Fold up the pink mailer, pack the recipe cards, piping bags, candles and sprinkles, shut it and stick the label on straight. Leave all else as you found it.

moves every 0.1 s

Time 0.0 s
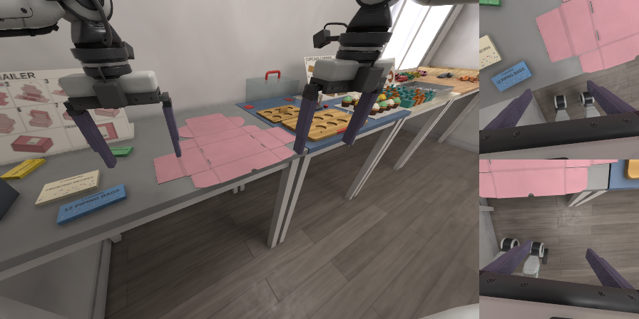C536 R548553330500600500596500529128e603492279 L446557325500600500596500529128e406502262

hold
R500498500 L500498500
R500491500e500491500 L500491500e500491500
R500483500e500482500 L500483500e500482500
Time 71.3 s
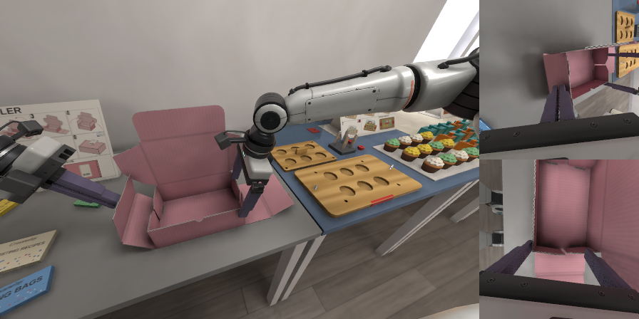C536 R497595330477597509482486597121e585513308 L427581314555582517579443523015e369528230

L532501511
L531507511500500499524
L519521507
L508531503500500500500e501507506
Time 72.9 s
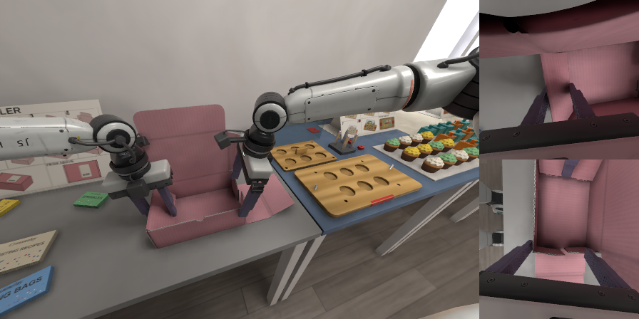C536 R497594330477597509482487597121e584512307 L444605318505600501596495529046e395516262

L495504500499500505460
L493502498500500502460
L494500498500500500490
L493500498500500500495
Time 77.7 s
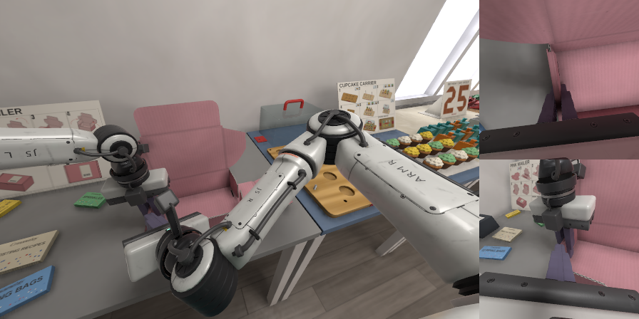C536 R443589307433546558574528562000e542539318 L439609318501600501596499529010e394518263

hold
R499523499 L501509500
R499525499 L501511500
hold
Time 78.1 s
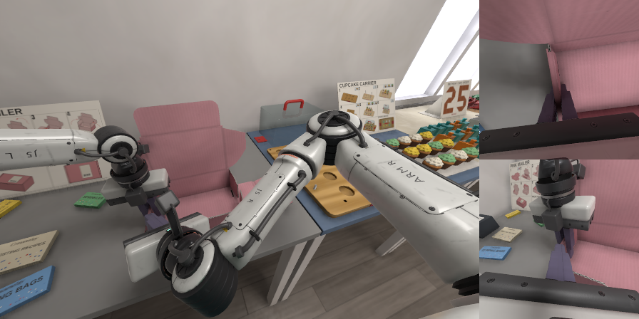C536 R443589307433546559573528562000e541539318 L439610318501600501596499529010e393518263

hold
hold
R499525499
hold
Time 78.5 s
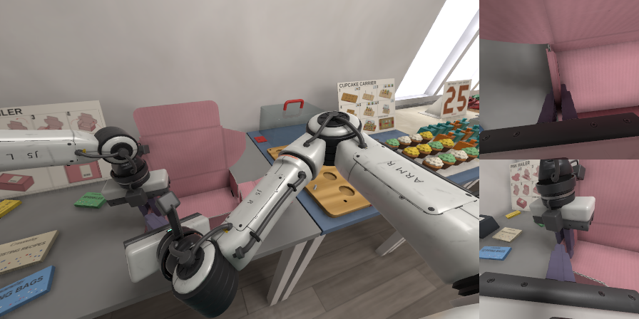C536 R443589307433545559573529562000e542540318 L439610318501600501596499529010e393518263

hold
hold
hold
R499516499 L501507500
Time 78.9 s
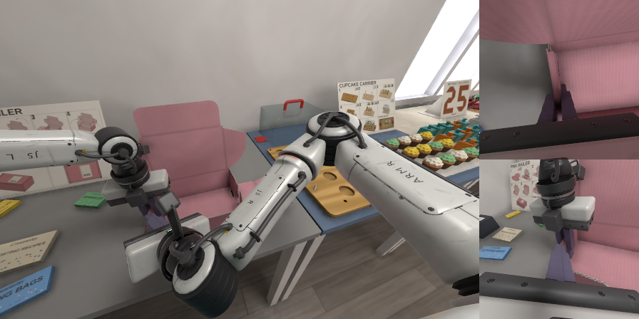C536 R443589307433545559573529562000e542540318 L439610318501600501596499529010e393518263

R498508499 L501505500499500501490
R498500499e501489500
R502492498e504485500 L501505500499500500500
R523483496496500496500e521481502
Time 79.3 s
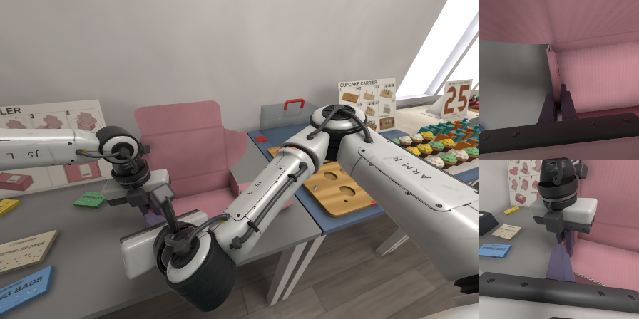C536 R444587306435550556574527561000e543535317 L440610318500600501596500529009e395517263

R549480497493502493500e543476503
R562487504488504488500e558473500
R565496512482505483500e567477494
R562502523478506482500e569487489
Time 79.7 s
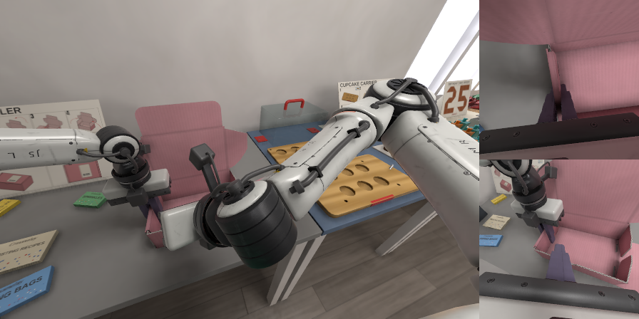C536 R469581307447570549581524553000e566525316 L440610318500600501596500529009e395517263

R556504533478506483500e560494486
R551505539478505484500
R549505542478505484500
R548506543478505484500
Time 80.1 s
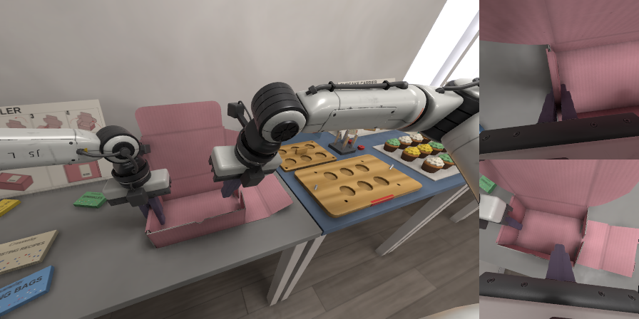C536 R492583323471592525590519538000e587525311 L440610318500600501596500529009e395517263

R548506542479505485500
R550507538482504488500
R552511533486503492500e510507497
R555517527492502498500e526510489
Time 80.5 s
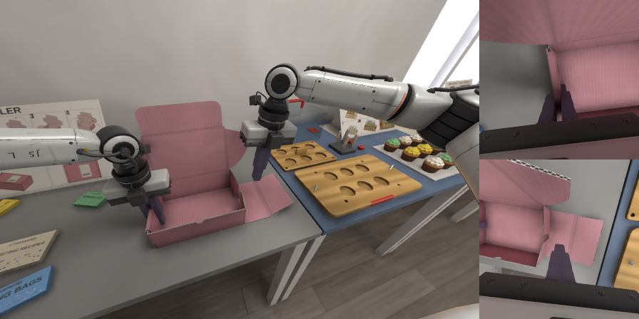C536 R514586340487599498595513529000e590528310 L440610318500600501596500529009e395517263

R556521521496501504500
R556523518498500506500
R552521517499500506500
R532513510
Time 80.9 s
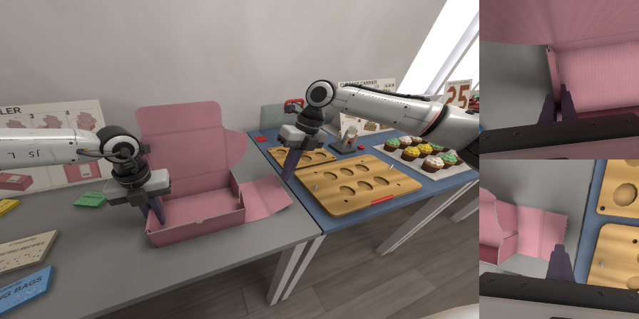C536 R538595348479598493594522528000e606536301 L440610318500600501596500529009e395517263

hold
R500500501
hold
R500504501500500501500
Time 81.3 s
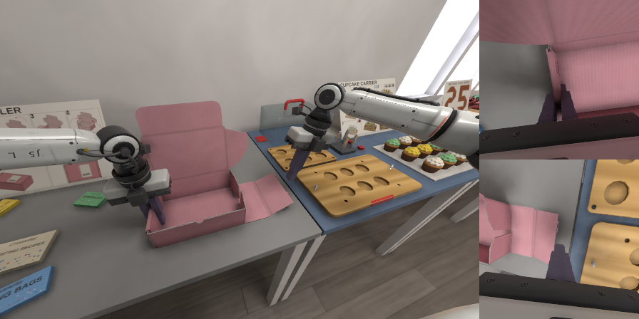C536 R541596349479598493594522527000e608537300 L440610318500600501596500529009e395517263

R500521502499500504500
R501536503498499506500
R497533502498499505500e501509499
R491521499
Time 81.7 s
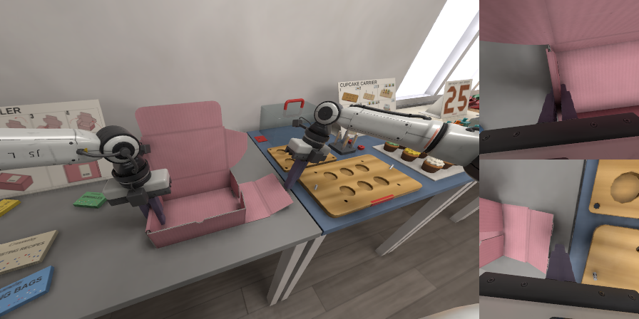C536 R541607349472596491592529528000e609541299 L440610318500600501596500529009e394517263

R487509497
R488502496
R488490497500500502500
R487480496499500504500
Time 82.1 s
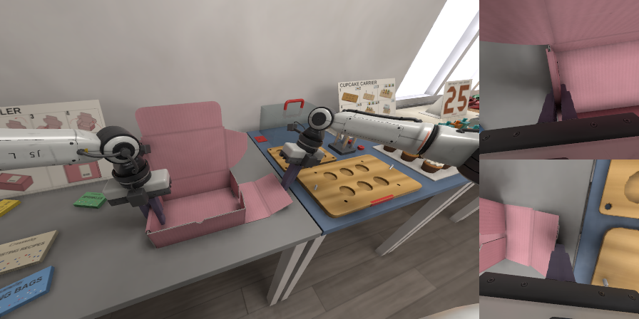C536 R536608348471595491591530528000e607541300 L439610318500600501596500529009e394517263

R484475496497500508500
R483472495496500511500
R479469494496500513500
R474466493496500513500 L500505499
